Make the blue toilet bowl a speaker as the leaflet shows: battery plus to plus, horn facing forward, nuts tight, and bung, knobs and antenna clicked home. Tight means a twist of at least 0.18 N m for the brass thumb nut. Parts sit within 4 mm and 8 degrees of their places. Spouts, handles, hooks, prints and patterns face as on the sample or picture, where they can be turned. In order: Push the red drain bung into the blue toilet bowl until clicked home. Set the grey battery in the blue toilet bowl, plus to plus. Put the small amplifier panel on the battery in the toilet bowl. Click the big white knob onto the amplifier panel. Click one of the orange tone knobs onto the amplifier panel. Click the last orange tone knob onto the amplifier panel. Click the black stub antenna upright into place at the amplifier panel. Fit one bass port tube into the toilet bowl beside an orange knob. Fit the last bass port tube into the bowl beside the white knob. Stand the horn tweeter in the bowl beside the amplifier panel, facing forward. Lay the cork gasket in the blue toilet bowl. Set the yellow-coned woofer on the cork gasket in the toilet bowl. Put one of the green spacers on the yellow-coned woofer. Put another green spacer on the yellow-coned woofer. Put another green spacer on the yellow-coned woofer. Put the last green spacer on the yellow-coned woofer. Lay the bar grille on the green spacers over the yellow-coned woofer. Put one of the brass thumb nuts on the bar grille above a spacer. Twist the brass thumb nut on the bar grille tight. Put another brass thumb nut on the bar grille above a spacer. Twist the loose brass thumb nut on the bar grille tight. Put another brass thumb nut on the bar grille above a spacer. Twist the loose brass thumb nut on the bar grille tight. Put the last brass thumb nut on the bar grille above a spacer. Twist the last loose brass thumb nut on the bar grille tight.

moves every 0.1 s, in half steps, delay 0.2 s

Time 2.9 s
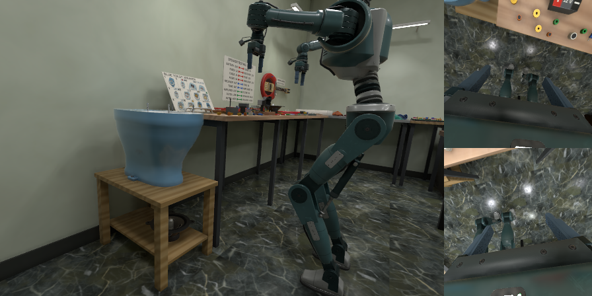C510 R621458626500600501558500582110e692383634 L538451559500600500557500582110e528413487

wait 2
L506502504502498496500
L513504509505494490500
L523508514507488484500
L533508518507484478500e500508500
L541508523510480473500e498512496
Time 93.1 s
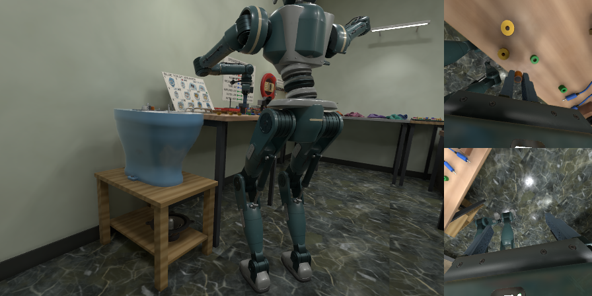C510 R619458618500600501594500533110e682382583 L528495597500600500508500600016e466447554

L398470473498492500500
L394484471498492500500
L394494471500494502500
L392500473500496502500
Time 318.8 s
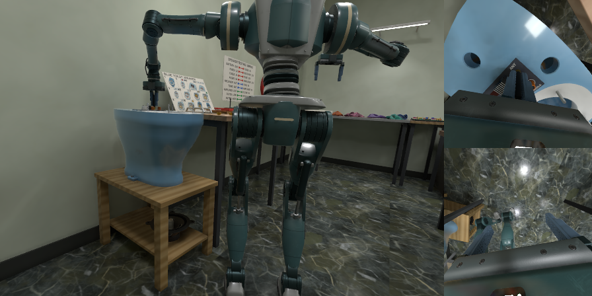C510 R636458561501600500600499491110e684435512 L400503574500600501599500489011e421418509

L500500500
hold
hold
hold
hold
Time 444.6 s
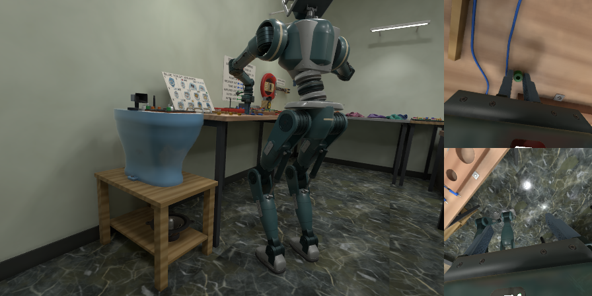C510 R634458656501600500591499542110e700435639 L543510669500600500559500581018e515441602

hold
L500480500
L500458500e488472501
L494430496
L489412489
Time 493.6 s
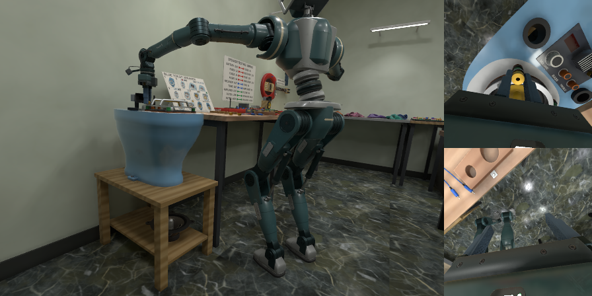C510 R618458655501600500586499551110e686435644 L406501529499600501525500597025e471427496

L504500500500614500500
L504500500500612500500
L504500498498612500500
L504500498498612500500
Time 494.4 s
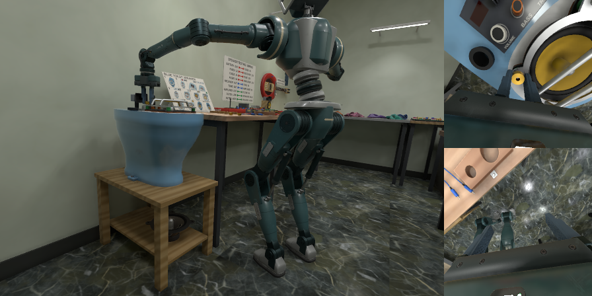C510 R618458655501600500586499551110e686435644 L406501529500600501594501467025e471427496

L502500498500614500500
L502500500500612500500
L502500500500612500500
L502500500500604500500
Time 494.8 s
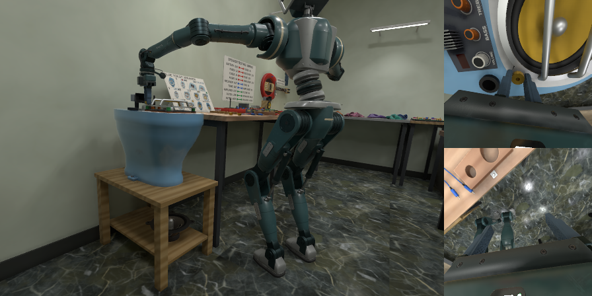C510 R618458655501600500586499551110e686435644 L406501529500600500539500408025e471427496

L502500500502566500500
hold
L502500500500504500500
hold
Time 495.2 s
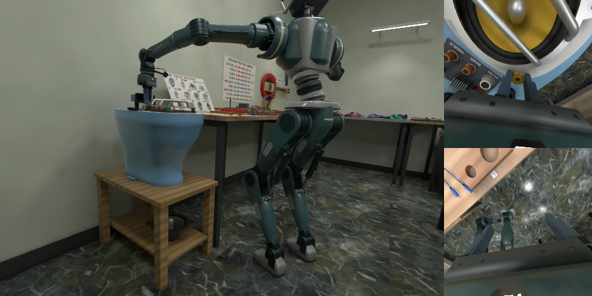C510 R618458655501600500586499551110e686435644 L406501529500600500490500401025e471427496

hold
L502500500500456500510
L502500500500412500509
L500500500500396500500
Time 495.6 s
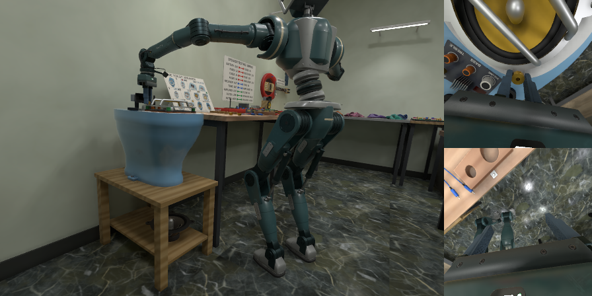C510 R618458655501600500586499551110e686435644 L406501529500600500510500401032e471427496

L498500500500396500500
L500500502500396500500
L500500500500396500500e498492500
L500500500500396500500
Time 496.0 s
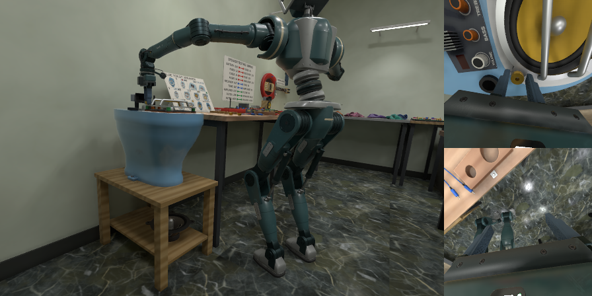C510 R618458655501600500586499551110e686435644 L406501529500600500571501429034e471427496

L500498500500396500500
L500500500500396500500
L500500500500396500500
L500500500500396500500
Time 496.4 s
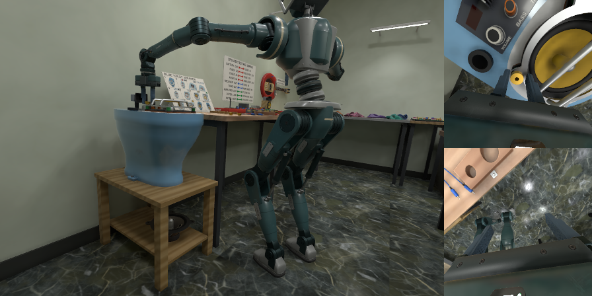C510 R618458655501600500586499551110e686435644 L406501529499600501600501498034e471426495

L500500500500396498500
L500500500500396498500
L500500500500396500500
L500500500500398500500
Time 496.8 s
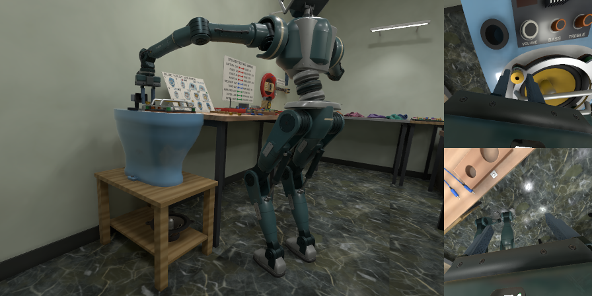C510 R618458655501600500586499551110e686435644 L406501529500600501572500569034e471426496

L500500500500398500500
L500500500500396500500
L500500500500396500500
L500500500500396500500
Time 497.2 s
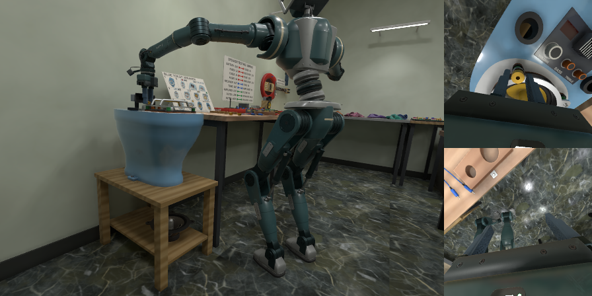C510 R618458655501600500586499551110e686435644 L406501529499600501504500600034e471427495

L500500500500396498500
L500500500500396498500
L500500500500396500500
L500500500500398500500
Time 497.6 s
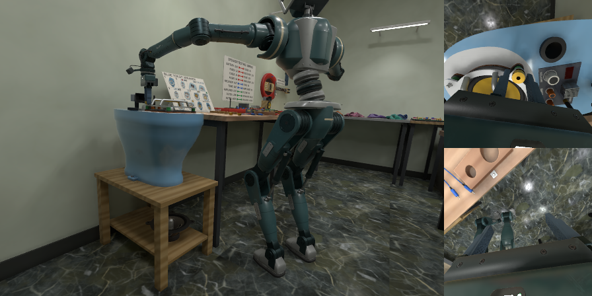C510 R618458655501600500586499551110e686435644 L406501529500600501433499574034e471427496

L500500500500396500500
L500500500500396500500e496492500
L500500502500396500500
L500498500500396500500
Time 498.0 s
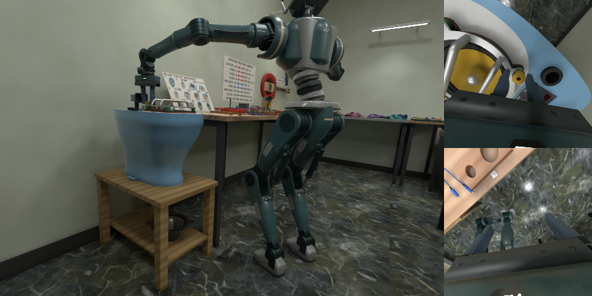C510 R618458655501600500586499551110e686435644 L406501529500600500400500507034e471426496

L500500498500404500500
L500500498500440500500
L500500500500486500466
L500500500500542500500
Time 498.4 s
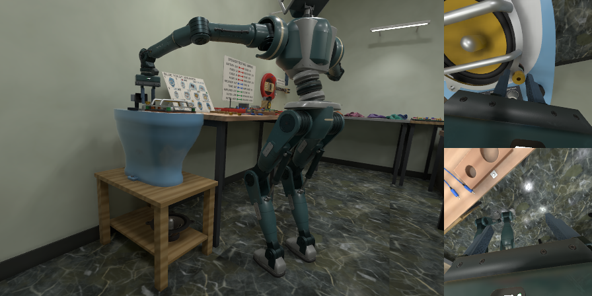C510 R618458655501600500586499551110e686435644 L406501529499600501416500446034e471426495

L500500502500588500500
L502500502500608500500
L502500502500614500500
L504500502500614500500
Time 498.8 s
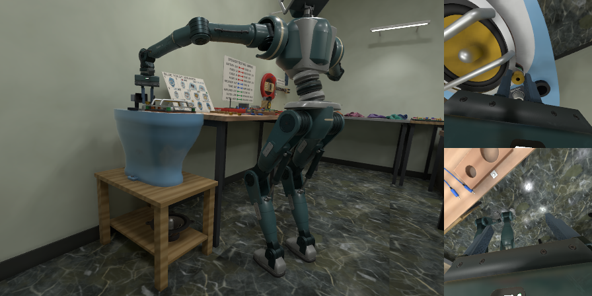C510 R618458655501600500586499551110e686435644 L406501528499600501400499494025e471426496

L504500502500614500500
L504500502500614500500
L504500502500614500500
L504500502500612500500
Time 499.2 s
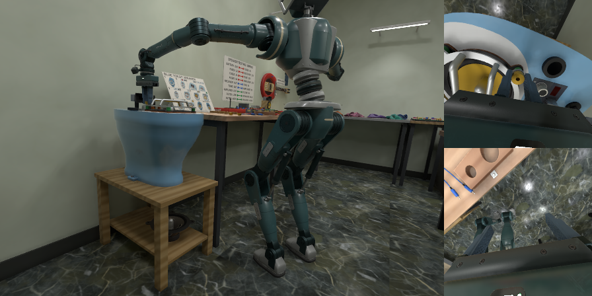C510 R618458655501600500586499551110e686435644 L406501528500600500428499570025e471427496

L506500502500612500500
L506500502500614500500
L506500500500614500500
L506500500500614498500
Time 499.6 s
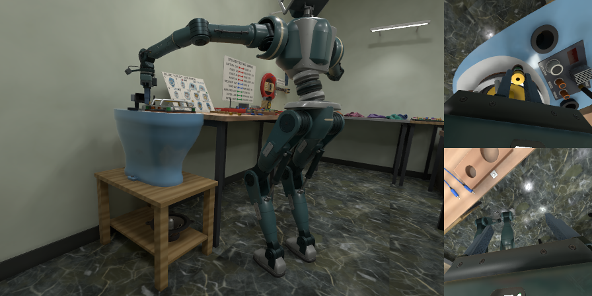C510 R618458655501600500586499551110e686435644 L406501529499600500503500600025e471427496

L506500500500614498500e500496500
L506500500500614498500
L506500500500614498500
L504500498500612500500
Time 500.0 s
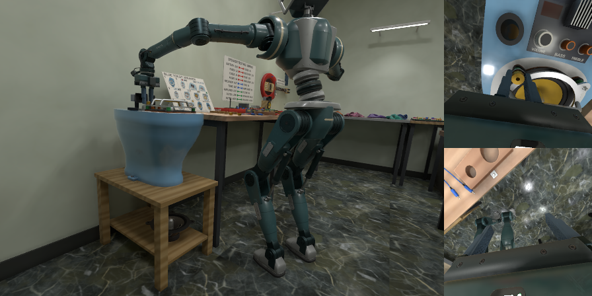C510 R618458655501600500586499551110e686435644 L406501529499600501576500565025e471426496

L504500498500612500500
L504500498500614500500
L504500498500614500500
L502500498500612500500
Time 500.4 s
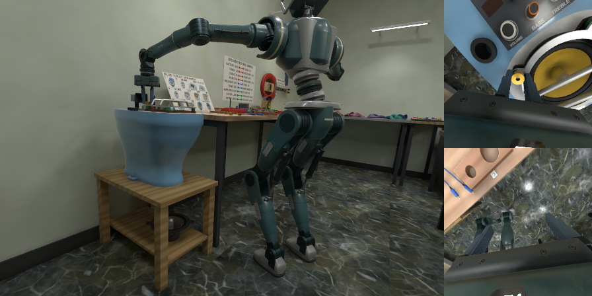C510 R618458655501600500586499551110e686435644 L406501529499600501599501488025e471427496

L502500498500614500500
L502500498500614502500
L502500498500612502500
L502500500500612500500e498492500
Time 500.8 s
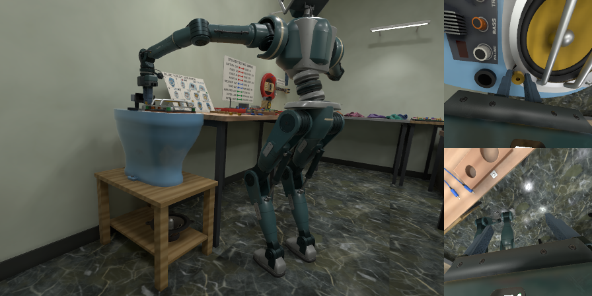C510 R618458655501600500586499551110e686435644 L406501529500600500549501413025e471427496

L502500500500604500500
L502500500500566500500
L502500500500526500500
hold
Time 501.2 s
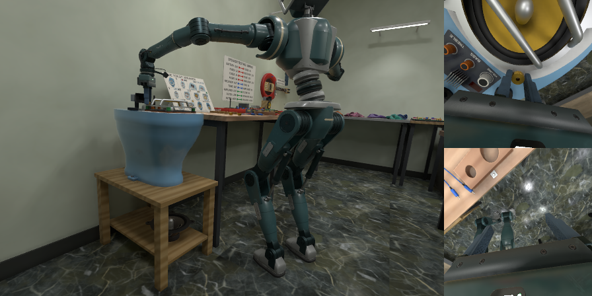C510 R618458655501600500586499551110e686435644 L406501529500600500491500400025e471426496

hold
L502500500500452500510
L502500500500406500508
L500500500500388500500
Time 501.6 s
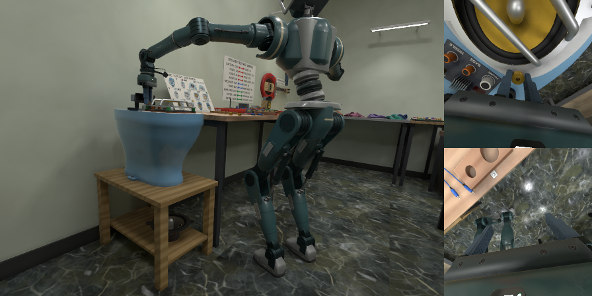C510 R618458655501600500586499551110e686435644 L406501529500600500503500400026e471426496

L498500500500388500500
L500500500500388500500
L500500500500388500500
L500500500500388500500
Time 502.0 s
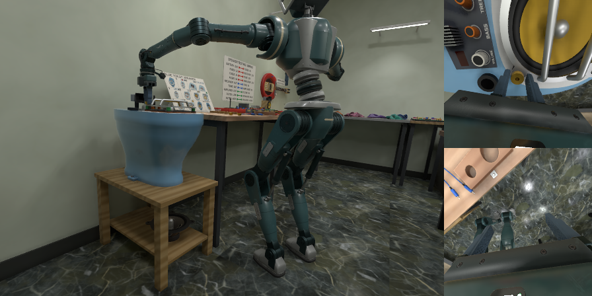C510 R618458655501600500586499551110e686435644 L406501529500600501576501435033e471426496

L500500500500390500500
L500500500500388500500
L500500500500388500500
L500500500500388498500
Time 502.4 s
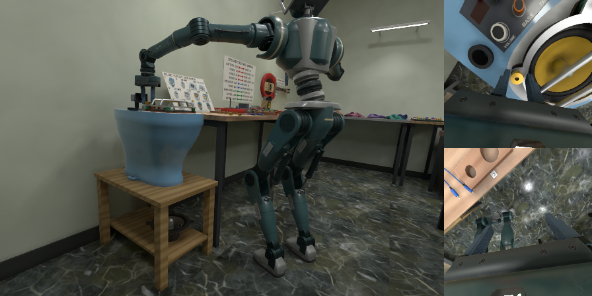C510 R618458655501600500586499551110e686435644 L406501529499600501599501512033e471427495

L500500500500388498500
L500500500500388500500
L500500500500390500500
L500500500500388500500
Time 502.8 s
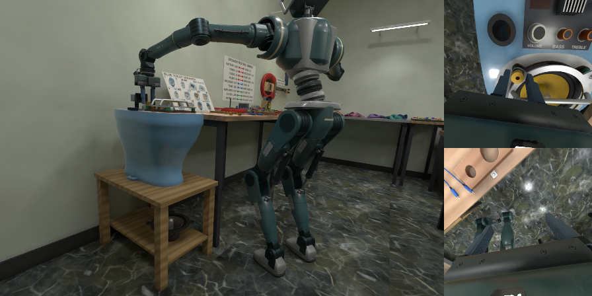C510 R618458655501600500586499551110e686435644 L406501529499600501558500581033e471427495

L500500502500388498500
L500500502500388498500e498496504
L500500500500390500500
L500500500500388500500
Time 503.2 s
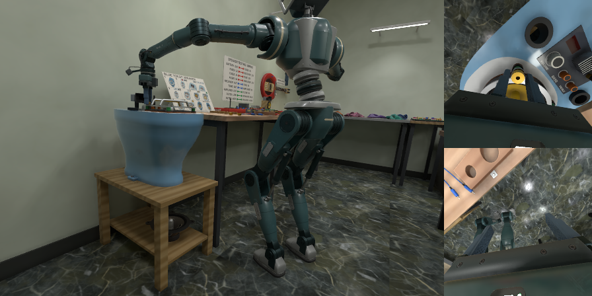C510 R618458655501600500586499551110e686435644 L406501529500600501479499598033e471427496

L500500498500388500500
L500500500500388500500
L500500500500390500500
L500500500500390500500
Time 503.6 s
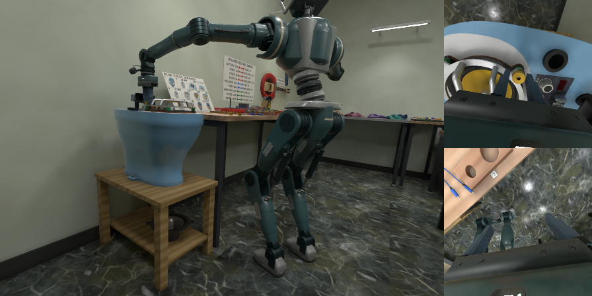C510 R618458655501600500586499551110e686435644 L406501529499600501414499551033e471426496

L500500500500388500500
L500500500500388498500
L500500500500396498500
L500500500500434500500
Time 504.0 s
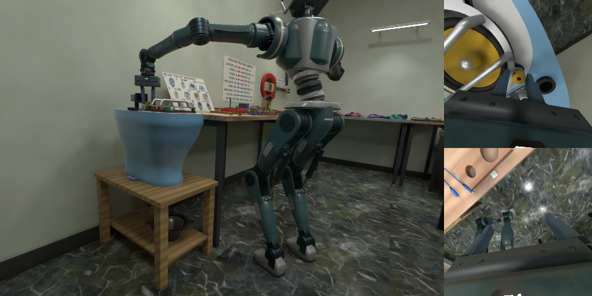C510 R618458655501600500586499551110e686435644 L406501529500600501404500471033e471427496

L500500500500484500467
L500500500500542500500
L500500502500588500500
L502500502500608500500
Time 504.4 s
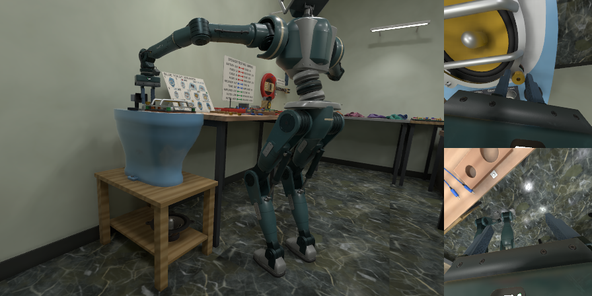C510 R618458655501600500586499551110e686435644 L406501528500600501410500456025e471427496

L502500502500612500500e498492500
L504500502500612500500
L504500502500614500500
L504500502500614500500
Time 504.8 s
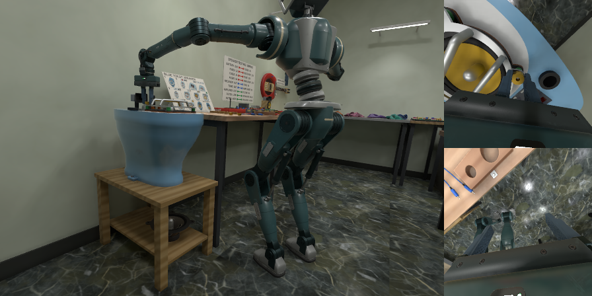C510 R618458655501600500586499551110e686435644 L406501528500600500406500535023e471426496

L504500502500614500500
L504500502500612500500
L506500502502612500500
L506500502502614500500
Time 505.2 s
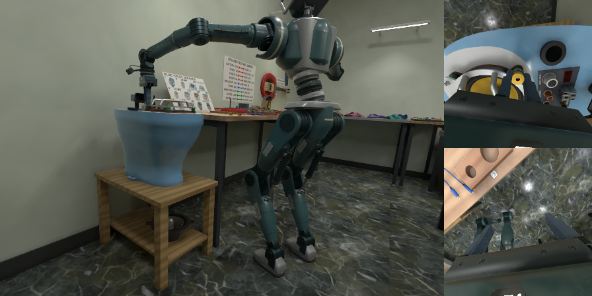C510 R618458655501600500586499551110e686435644 L406501529499600500462500593023e471426496

L506500500500614500500
L506500500500612498500
L506500500500612498500
L506500500500614500500
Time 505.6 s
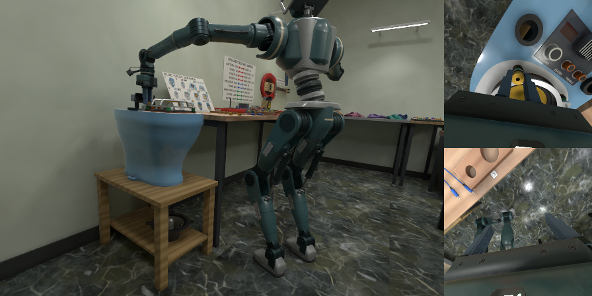C510 R618458655501600500586499551110e686435644 L406501529499600501543500590023e471427496

L506500498500614500500
L504500498500614500500
L500498500500486500500
hold
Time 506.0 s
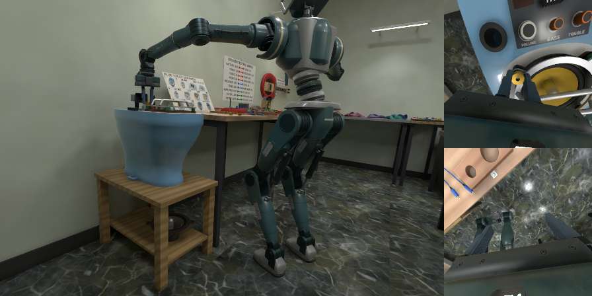C510 R618458655501600500586499551110e686435644 L406501529499600501595501530024e471427496

hold
hold
hold
L500498500500514500500
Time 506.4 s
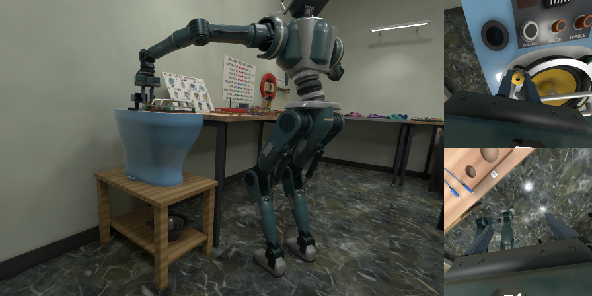C510 R618458655501600500586499551110e686435644 L406501529499600501585500553023e471427496

L500498500500528500500
L500498500500526500500
hold
hold
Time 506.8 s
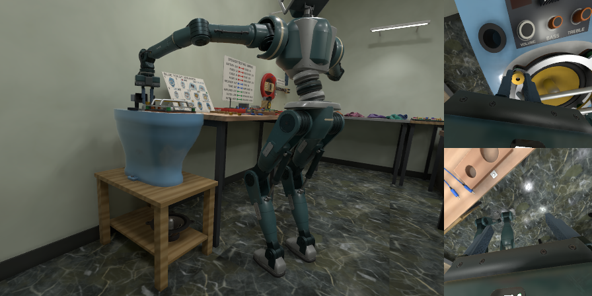C510 R618458655501600500586499551110e686435644 L406501529499600501590500543024e471427496

L500498500500504500513
hold
hold
hold
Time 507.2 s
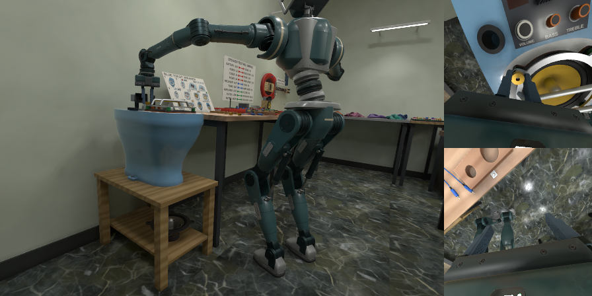C510 R618458655501600500586499551110e686435644 L406501529499600501591501541033e471427496

hold
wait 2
L500482500
L502464500
L510448505500496500500
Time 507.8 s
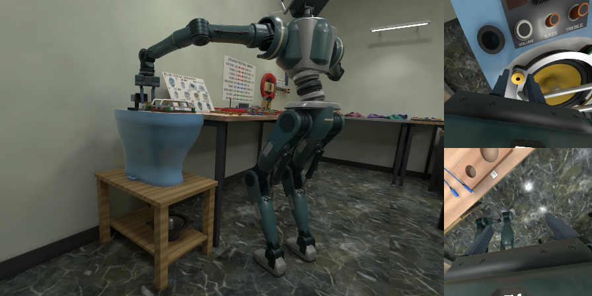C510 R618458655501600500586499551110e686435644 L406499529499600501591500541036e471427495

L523442512500490500507
L550450529500486500500
L573464543500482500500
L587480550500480500500
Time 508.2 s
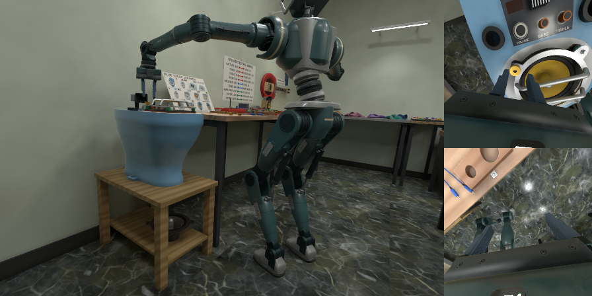C510 R618458655501600500586499551110e686435644 L409489531499600501589501545043e473422490

L591488552500480498500
L593494554500480498500
L595498554500480498500
L593502554500482498500
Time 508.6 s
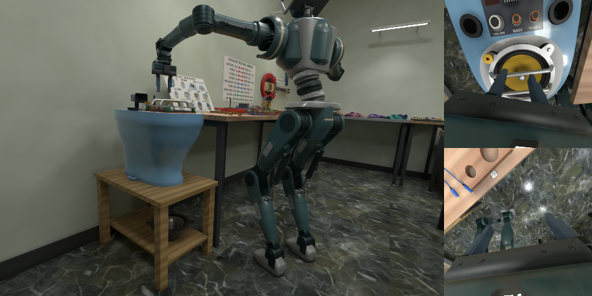C510 R618458655501600500586499551110e686435644 L428485542499600501582501557043e476418484

L593502554500482498500
L593500554500482498500
L591500554500482500500
L593500554500482500500
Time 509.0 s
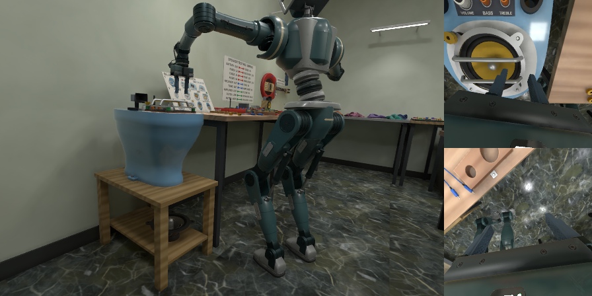C510 R618458655501600500586499551110e686435644 L448485553499600500573500568043e476418485

L591500554500482498500
L591500552500482498500
L593500554500482498500e477526551
L593500554500482498500
